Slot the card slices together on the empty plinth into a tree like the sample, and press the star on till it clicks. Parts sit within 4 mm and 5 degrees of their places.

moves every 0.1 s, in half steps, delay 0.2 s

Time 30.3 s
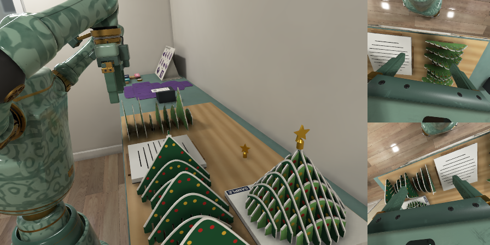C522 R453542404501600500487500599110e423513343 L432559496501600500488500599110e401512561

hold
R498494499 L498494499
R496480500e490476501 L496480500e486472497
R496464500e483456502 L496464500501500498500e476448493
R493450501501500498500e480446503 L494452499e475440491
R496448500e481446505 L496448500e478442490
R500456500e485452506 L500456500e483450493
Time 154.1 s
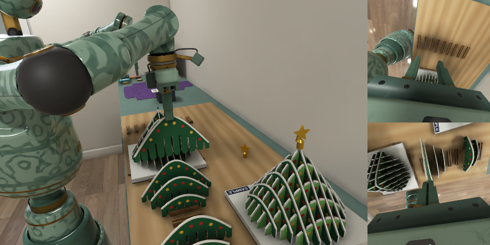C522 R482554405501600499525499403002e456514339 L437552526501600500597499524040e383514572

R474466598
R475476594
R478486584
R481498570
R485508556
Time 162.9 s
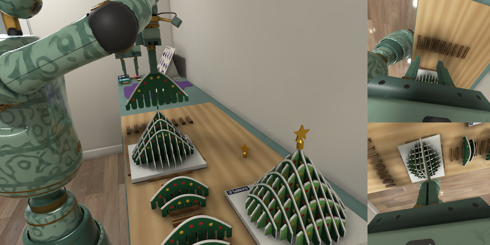C522 R471536447500600499525499403002e465500378 L437552526501600500597499524040e383514572

R488530550
R489546535
R493556524
R495556513
R497548505
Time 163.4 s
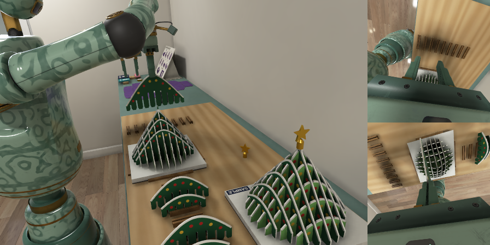C522 R468545460500600500525500403002e466507390 L437551526501600500597499524040e383514572

R499534502
R500520500
hold
hold
hold
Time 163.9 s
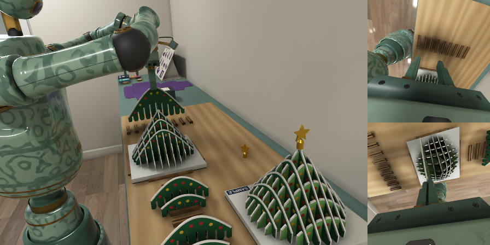C522 R468554461500600500525500403002e467513390 L437551526501600500597499524040e383514572

R498506499
R498516499
R500526500
R500534500
R498540499
R498542499
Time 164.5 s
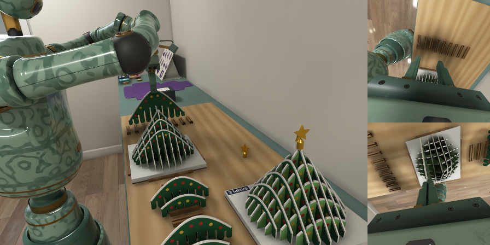C522 R468559461500600500525500403002e468516390 L437552526501600500597499524040e383514572

R500540500
R498536499
R498526499
R498520499
R500520500
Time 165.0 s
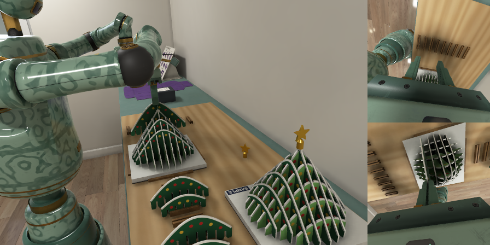C522 R468569461500600500525500403002e468523389 L437552526501600500597499524040e383514572

R501522498
R501526498
R498528499
R498524499
R500514500
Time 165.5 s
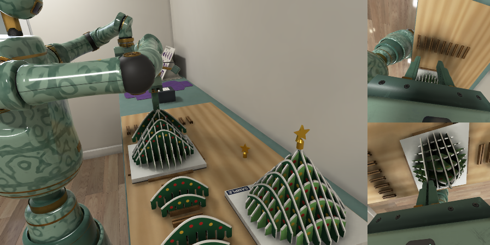C522 R468576461500600500525500403002e468527389 L437552526501600500597499524040e383514572

R500506500
hold
hold
R498498499500500500510
R498498499500500500505
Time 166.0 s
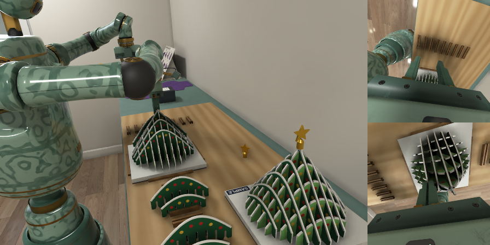C522 R468578461500600500525500403002e468528389 L437552526501600500597499524040e383514572

R498496499
R501486498e499500502
R501470498
R501454494
R502440488
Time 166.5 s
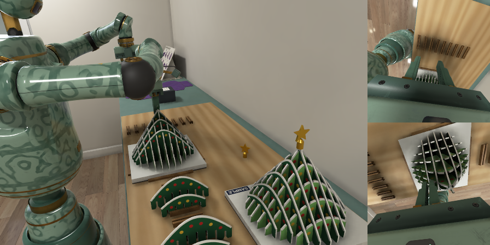C522 R468575461500600500525500403005e468527389 L437552526501600500597499524040e383514572

R506440473
R508450457
R514462439
R519472421
R523484407
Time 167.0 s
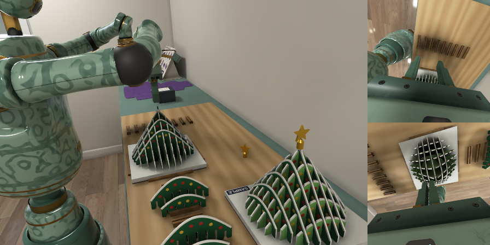C522 R471561452500600500525500403005e468518380 L437552526501600500597499524040e383514572

R525496399
R525508399
R524516401
R525520399
R525524399
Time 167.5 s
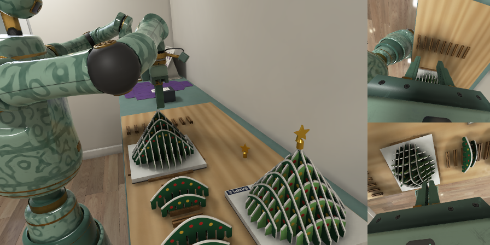C522 R478562422500600500525500403005e464518354 L437552526501600500597499524040e383514572

R523526403
R523528403
R523530403
R523530403500500500519
R526530402
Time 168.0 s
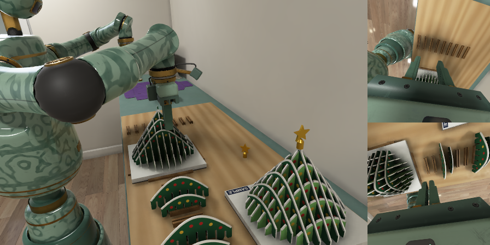C522 R485570395500600500525500403007e453521333 L437552526501600500597499524040e383514572

R525530404
R524530401
R524530401
R524532405
R523534410
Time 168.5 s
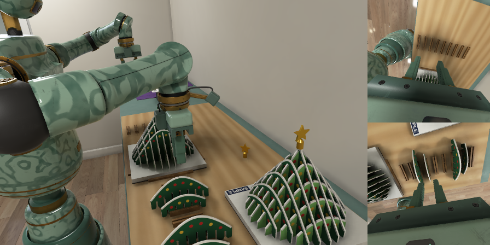C522 R492578368500600500525500403024e440524319 L437551526501600500597499524040e383514572

R520536420
R515540437
R510542458
R505538475
R501528489
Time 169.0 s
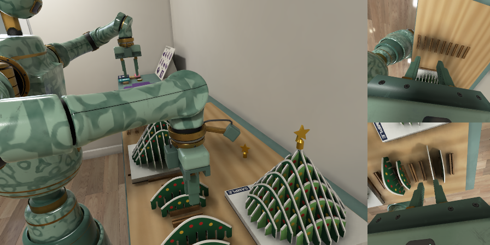C522 R496588352500600500525500403024e434527315 L437551526501600500597499524040e383514572

R499518497
R499510502
hold
hold
R500498500
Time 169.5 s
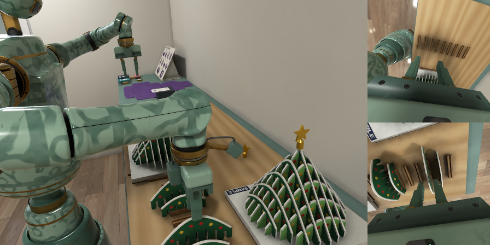C522 R496593350500600500525500403024e433528315 L437551526501600500597499524040e383514572

hold
R500508500
R500518500
R498520499498500499500
R498516499
R500510500
R500506500
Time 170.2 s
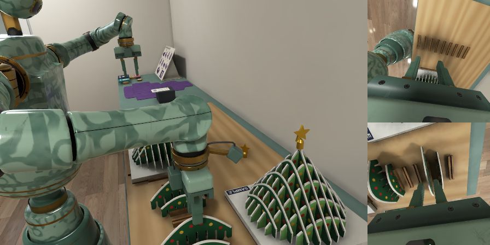C522 R497597350500600499525499403024e434529315 L437552526501600500597499524040e383514572

hold
hold
R497498501500500500476
hold
hold
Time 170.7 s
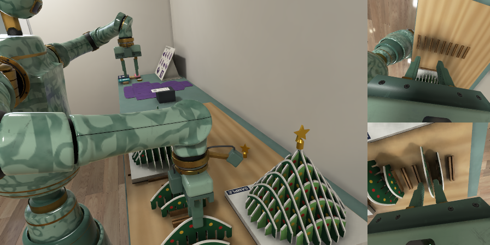C522 R496598350500600499525499403013e434530315 L437551526501600500597499524040e383514572

hold
R500496500
R500484500
R499470502
R496454511
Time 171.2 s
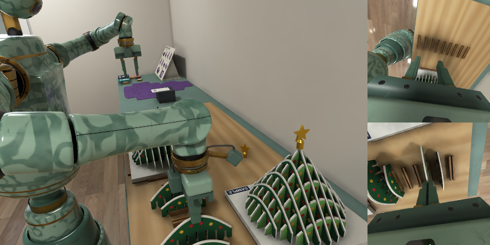C522 R497596350501600499525499403002e434529315 L437552526501600500597499524040e383514572

R493442524
R487438548
R482440568
R478444584
R476450592
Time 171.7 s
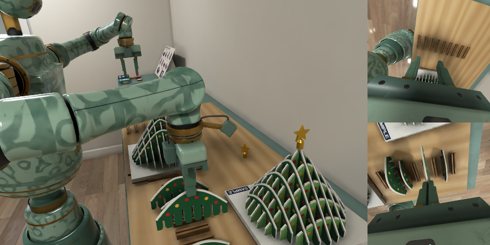C522 R494582360501600499525499403002e436526317 L437551526501600500597499524040e383514572

R475456596
R473462600502500501500
R473464600
R473466600
R472468602
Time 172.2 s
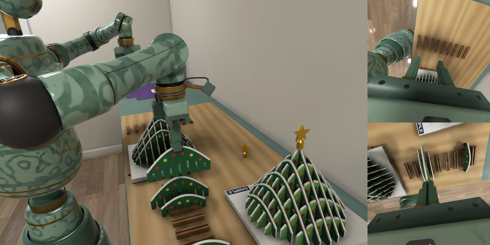C522 R487570387501600499525499403002e447523326 L437552526501600500597499524040e383514572

R473470600
R472472602
R474476603
R474484598
R477492590
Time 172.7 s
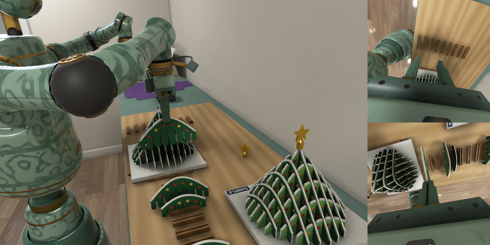C522 R480562415500600499525499403002e460520346 L437551526501600500597499524040e383514572

R481504574
R485514558
R490524538
R493532521
R495530509
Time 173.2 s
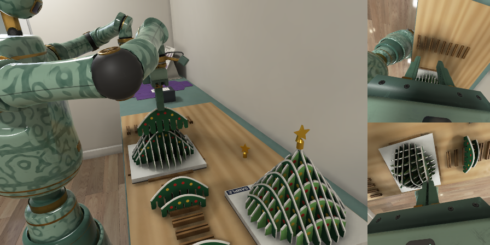C522 R475565434500600500525500403002e466521362 L437552526501600500597499524040e383514572

R499520502
hold
hold
hold
R498508499
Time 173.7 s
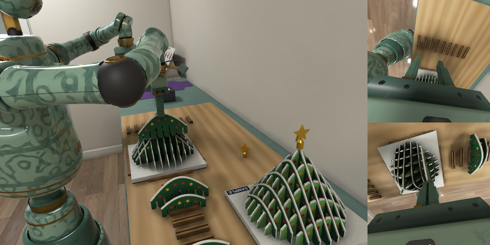C522 R475569435500600500525500403002e467524363 L437552526501600500597499524040e383514572

R498516499
R498528499
R500536500
R500538500
R498536499
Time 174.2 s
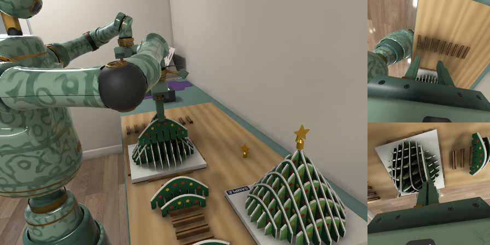C522 R475576435500600500525500403002e467528363 L437552526501600500597499524040e383514572

R498530499
R500524500
R500520500
R498520499
R498516499
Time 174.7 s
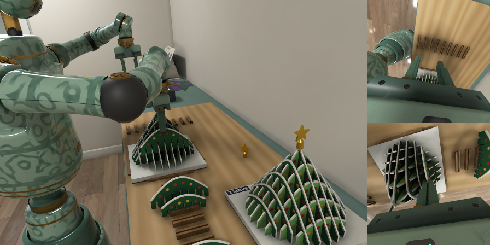C522 R475584435500600500525500403002e466532362 L437552526501600500597499524040e383514572

R500512500
R500506500
R498502499
hold
hold
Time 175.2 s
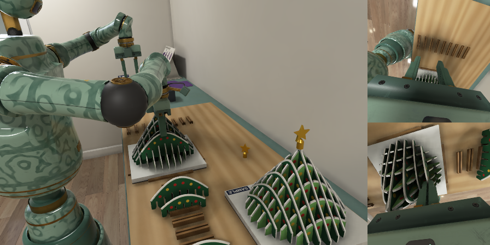C522 R475586435500600500525500403002e466534362 L437552526501600500597499524040e383514572

hold
R500498500500500500510
R500498500500500500505
R500494500
R498482499
R499470497
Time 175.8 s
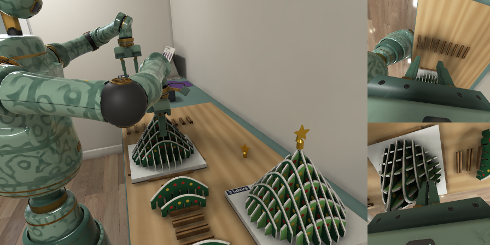C522 R475586435500600500525500403005e466534362 L437552526501600500597499524040e383514572

R500464491
R505464480
R509472459
R514482439
R519494421
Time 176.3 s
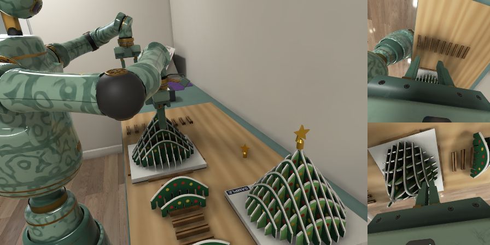C522 R476577430500600500525500403005e465529358 L437552526501600500597499524040e383514572

R524504408
R523514403
R523520403500500500519
R523524407
R520528415
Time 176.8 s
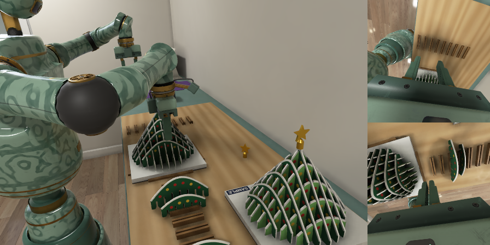C522 R482579405500600501525500403006e456528337 L437552526501600500597499524040e383514572

R517534429
R514538446
R508540465
R504536481
R501524494
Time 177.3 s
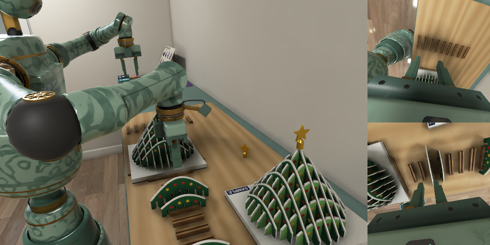C522 R487589388500600500525500403024e447531327 L437551526501600500597499524040e383514572

R500514500
hold
hold
hold
R500508500
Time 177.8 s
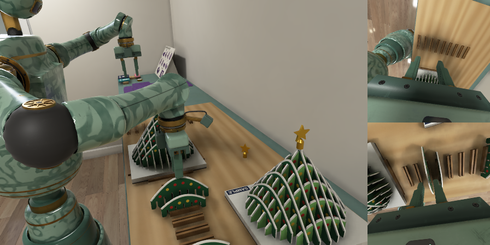C522 R487593387501600500525500403024e447532327 L437551526501600500597499524040e383514572

R500518500
R498520499
R498518499
R500512500
hold
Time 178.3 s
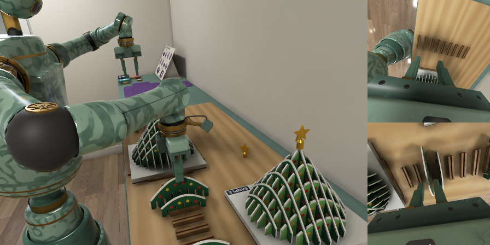C522 R487597387500600500525500403024e447534327 L437552526501600500597499524040e383514572

R498502499
R498500499500500500476
hold
hold
hold
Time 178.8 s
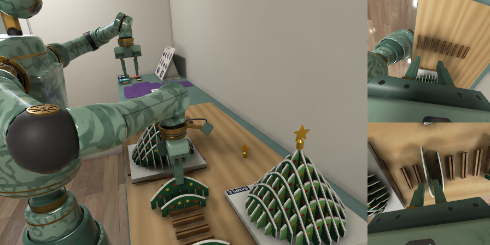C522 R487598387500600500525500403002e447534327 L437551526501600500597499524040e383514572

R500496500
R500484500
R499468502
R496446507
R494428515
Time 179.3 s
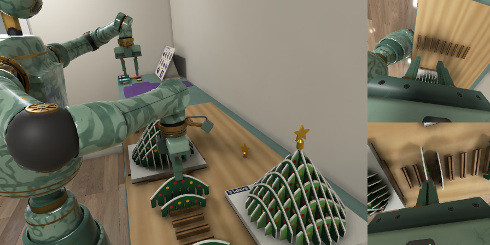C522 R487594387501600500525500403002e447533327 L437552526501600500597499524040e383514572

R489416531
R487412548
R484414560
R481422570
R479428578
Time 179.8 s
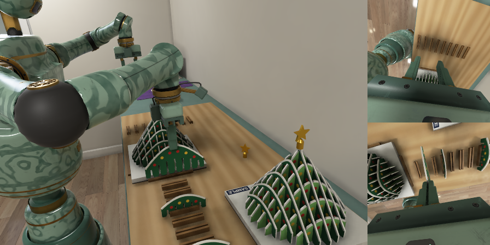C522 R485573397501600500525500403002e452525332 L437552526501600500597499524040e383514572

R479434582
R477440586
R476444587
R477446590
R476450592
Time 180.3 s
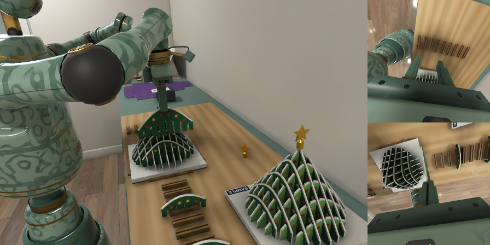C522 R479555420500600500525500403002e462515351 L437552526501600500597499524040e383514572

R475456594
R474462595
R476474595
R476488592
R479506582
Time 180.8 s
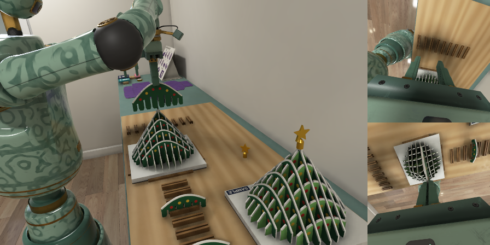C522 R472544446500600500525500403002e467507376 L437552526501600500597499524040e383514572

R482524568
R486544554
R490558542
R493568528
R495572518
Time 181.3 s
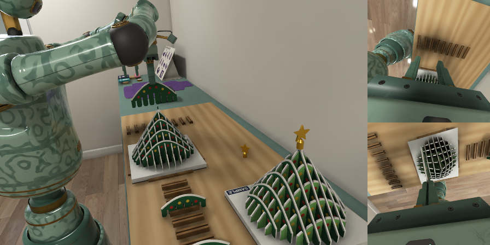C522 R467552464500600500525500403002e467512393 L437552526501600500597499524040e383514572

R497564510
R498552503
R498534499
R500522500e501520503
Re501512503
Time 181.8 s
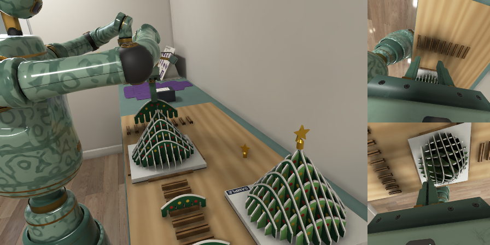C522 R467568467500600501525500403002e467522394 L437552526501600500597499524040e383514572

R498502499
hold
hold
R500506500
R500516500
R498528499
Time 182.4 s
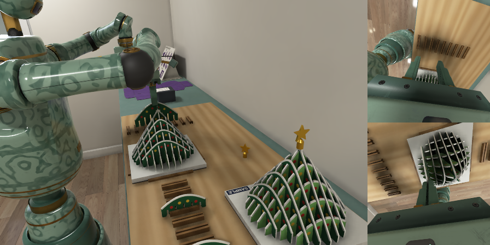C522 R467570467500600501525500403002e468524394 L437551526501600500597499524040e383514572

R499536497
R499538497
R500536500
R500530500
R498522499
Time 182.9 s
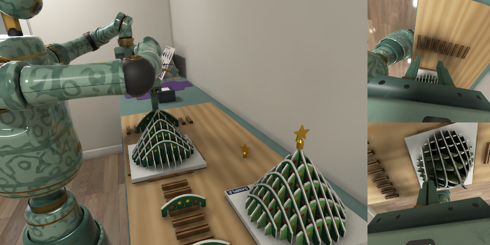C522 R467579467500600500525500403002e468530394 L437552526501600500597499524040e383514572

R498520499
R500520500
R500518500
R498514499
hold
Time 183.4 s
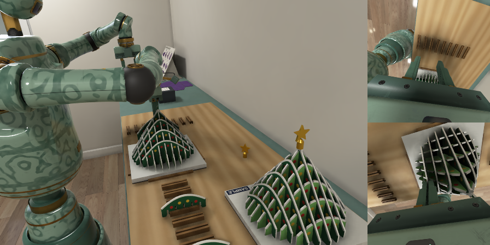C522 R467585467500600501525501403002e467533394 L437552526501600500597499524040e383514572

hold
hold
R500498500498500499510
R500500500498500499505
R498492499
